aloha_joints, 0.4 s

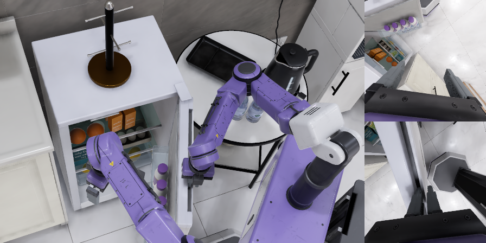R joints 66 40 100 133 31 121 117, 319 -79 839, 0 0 -100, -93 -38 0, 14. L joints 147 17 36 89 -8 -85 56, 525 130 1051, 3 -1 -100, 8 100 -1, 94. Torso joints 689. Camera 264 594 2305, 10 -50 -86, -91 -39 12
[2.571, 0.294, 0.636, 1.558, -0.147, -1.486, 0.982, 1.00, 1.150, 0.702, 1.740, 2.324, 0.538, 2.114, 2.034, 0.15, 0.689]

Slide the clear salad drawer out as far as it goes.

[2.536, 0.391, 0.692, 1.625, -0.369, -1.296, 0.685, 1.00, 1.241, 0.687, 1.810, 2.344, 0.625, 2.203, 2.018, 0.15, 0.689]
